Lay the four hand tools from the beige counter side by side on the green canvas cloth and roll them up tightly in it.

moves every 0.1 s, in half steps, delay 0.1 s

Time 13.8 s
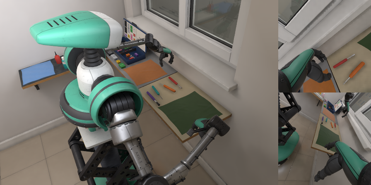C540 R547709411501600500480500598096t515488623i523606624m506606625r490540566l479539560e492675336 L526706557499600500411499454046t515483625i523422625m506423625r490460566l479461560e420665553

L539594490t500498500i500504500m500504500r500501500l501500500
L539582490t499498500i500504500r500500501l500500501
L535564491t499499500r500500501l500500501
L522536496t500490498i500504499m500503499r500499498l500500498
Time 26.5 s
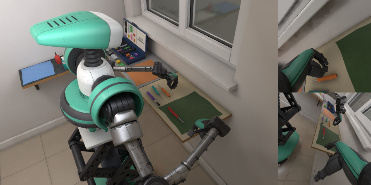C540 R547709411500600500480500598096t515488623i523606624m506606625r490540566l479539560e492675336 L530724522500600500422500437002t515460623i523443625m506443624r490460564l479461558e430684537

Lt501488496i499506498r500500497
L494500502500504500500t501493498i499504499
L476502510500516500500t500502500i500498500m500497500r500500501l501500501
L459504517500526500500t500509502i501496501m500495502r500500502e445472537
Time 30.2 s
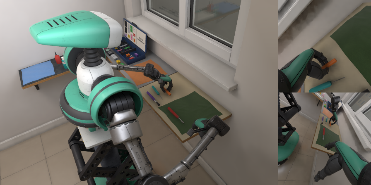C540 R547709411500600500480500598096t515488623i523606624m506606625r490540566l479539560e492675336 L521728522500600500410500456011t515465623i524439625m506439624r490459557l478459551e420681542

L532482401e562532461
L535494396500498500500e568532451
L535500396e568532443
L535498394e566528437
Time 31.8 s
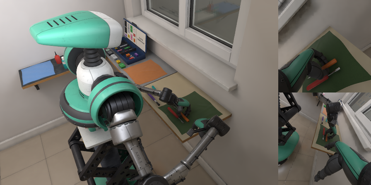C540 R547710411500600500480500598096t515488623i523606624m506606625r490540566l479539560e492675336 L539734469500600499411500455016t515467624i524436625m506437625r490457556l478459551e449693511

Lt500503500i500499500r500500501l500500501
Lt500503500i500499500m500499500r500500503l501502503
Lt500503500i500499500m500499500r500501503l501502505
Lt500503501m500498501r500502506l500501503
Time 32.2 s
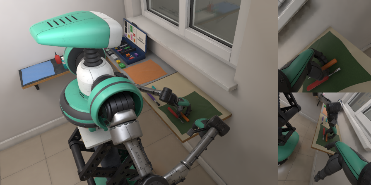C540 R547710411500600500480500598096t515488623i523606624m506606625r490540566l479539560e492675336 L539734469500600499411500455021t515471624i524435625m506435625r490457558l479460553e449693511

Lr500501504l500500502
L497478505r500500503l500500502
L491446515t500501500i500499500m500499500r500500502
L479444538r500500502l500500502e489490538
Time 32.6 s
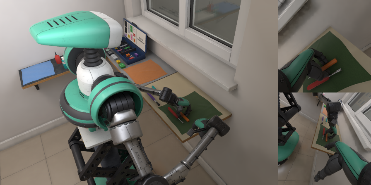C540 R547710411500600500480500598096t515488623i523606624m506606625r490540566l479539560e492675336 L539731469500600499411500455025t515473625i524434625m506433625r490459563l478460557e449693512

L461466566502502501500e464490561
L452486587502504501500t500501500i500498500m500499500r500500502l500500502e442490571
L449498590500504500500i500499500r500501501e431488569
L449502590500504500500t500502500i500498500m500498500r500501501l501500501e426482567
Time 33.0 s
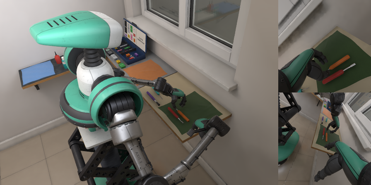C540 R547710411500600500480500598096t515488623i523606624m506606625r490540566l479539560e492675336 L531724484500600500410500457027t515474624i524432625m506432625r490459565l478461559e438690526

L449502590i500499500m500499500e426476565
L451500589501504502500t500502500i500498500m500498500e425466561
L449502590501504502500i500499500m500499500e424460559
L449500590502504499500t501502500i500498500m500498500e423452555
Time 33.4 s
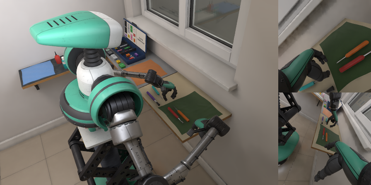C540 R547709411500600500480500598096t515488623i523606624m506606625r490540566l479539560e492675336 L520725503500600500409500459031t514476624i524430625m506430625r490460566l479461559e422684539

L449502590502504499500i500499500m500499500e425446553
L451500589500504500500t500502500i500499500m500498500e428436548
L453502589m500499500e432430540
L459500575500502500500t500501500i500499500m500499500
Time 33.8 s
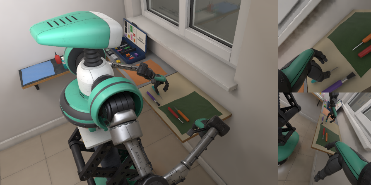C540 R547710411500600500480500598096t515488623i523606624m506606625r490540566l479539560e492675336 L509725522500600500408500461034t515478624i524429625m506428625r490460566l479461559e406671549

L467500558
L480500534501502502500
hold
L501500502
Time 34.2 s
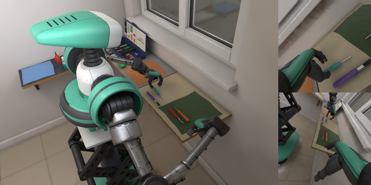C540 R547709411501600500480500598096t515488623i523606624m506606625r490540566l479539560e492675336 L504725532500600500407500462035t515478624i524428625m506428625r490460566l479461559e401663552

hold
Lt500499500m500501500
L499514498500502500500i500501500
L499534496499504498500i500500501m500501500
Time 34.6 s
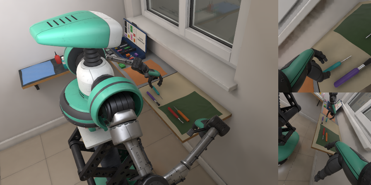C540 R547709411500600500480500598096t515488623i523606624m506606625r490540566l479539560e492675336 L504726532500600500407500463035t515478624i524428625m506428625r490460566l479461559e401664552

L501542496t500499500i500499500
L499540496500502500500t500493499i500502500m500503499r500500499
L499526498t500499500i500501500m500501500r500500501
Lt500494499i500504499m500503499r500500499
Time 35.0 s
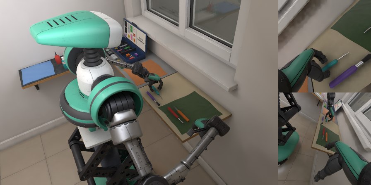C540 R547710411500600500480500598096t515488623i523606624m506606625r490540566l479539560e492675336 L504734532500600500406500465029t515474624i524429625m506430625r490460566l479461559e401667550

Lt500501500i500502500m500501500r500500501
L500500500t500496500i500502500m500502500r500500499
Lt500502501i500499501m500499501r499500500
Lt500497500i500504500m500504500r499500500
Li500505500m500505500r500500501
Lt500498500i500502500m500501500
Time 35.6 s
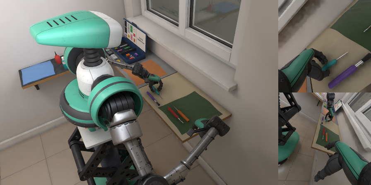C540 R547710411500600500480500598096t515488623i523606624m506606625r490540566l479539560e492675336 L504734531500600500406500465025t515472624i524432626m506432625r490460566l479461559e401667550

Lt500492498i499504499m500503499r500500498l500500499
Lt501485496i499507498m500506498r500500497l500500497
Lt501485495i499508498m500507497r500500497l501500497
Lt501491497i499505498r500500497
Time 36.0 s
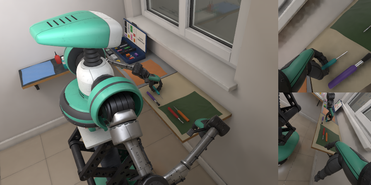C540 R547710411500600500480500598096t515488623i523606624m506606625r490540566l479539560e492675336 L504735532500600500406500465013t515465623i523437625m506437624r490460564l478461558e401667550

Lt501490497i499506498r500500497l501499498
Lr500500497l500500498
Lt501488496m499505498r500500497l500500498
Li499507498m499506498r500499497l500500498
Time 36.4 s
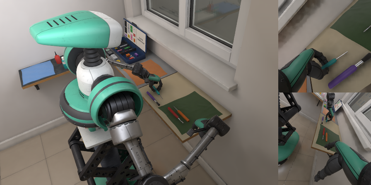C540 R547710411500600500480500598096t515488623i523606624m506606625r490540566l479539560e492675336 L504735532500600500406500465012t515464623i523438624m506438624r490460560l479460555e401667550

hold
Lr500499498l500499498
L500498500
L502476493
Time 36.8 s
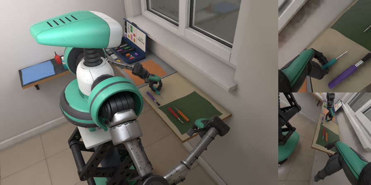C540 R547710411500600500480500598096t515488623i523606624m506606625r490540566l479539560e492675336 L504735531500600500406500465012t515464623i523438625m506438624r490459557l478459552e401667550

L511446485r500499499l500499499
L529442461500498500500
L549464434500496500500
L563484416500494500500r499499499
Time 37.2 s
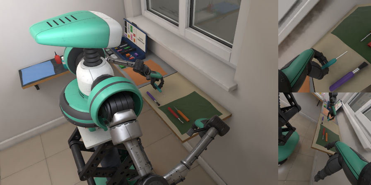C540 R547709411501600500480500598096t515488623i523606624m506606625r490540566l479539560e492675336 L509725524500600500407500463012t515464623i523438625m506438624r490458557l478458551e407672548

L568494410500494500500e591568454
L568498410500494500500
L568498410500494500500
L567498408500494500500
